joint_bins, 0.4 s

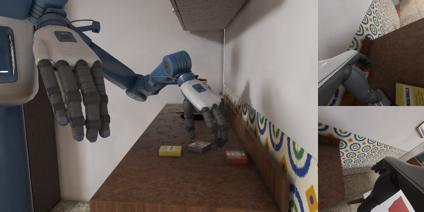R joints 97 13 -97 106 -123 85 -83, 678 128 200, 0 0 -100, 100 0 0, 136, tips 21 -15 175, 30 148 177, 6 149 178, -18 150 173, -40 147 146. L joints -10 56 15 120 45 -73 9, 597 559 64, 2 16 -99, -100 10 -1, 105, tips 21 -3 177, 34 -129 178, 9 -130 178, -14 -57 94, -30 -55 84. Torso joints 455. Camera 1183 -54 310, -80 59 -16, 60 80 -2

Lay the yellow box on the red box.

128 128 128 128 128 128 128 255 128 128 128 128 128 128 128 128 128 128 128 128 128 128 128 139 108 108 157 61 65 216 197 128 128 128 128 128 128 128 128 128 128 128 128 128 128 128 128
